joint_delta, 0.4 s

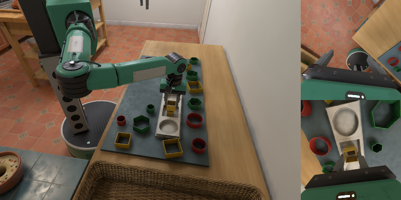R joints 94 103 -100 108 -93 85 -52, 373 -631 887, 0 -1 -100, -84 54 0, 41. L joints 110 49 -96 95 104 -98 46, 602 293 1080, 0 0 -100, 0 -100 0, 110. Torso joints 580. Base. Camera 42 -1161 1448, 29 69 -66, 92 -39 0

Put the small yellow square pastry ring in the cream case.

R498501497498504492491494 L500500500500500500500500 B500500500
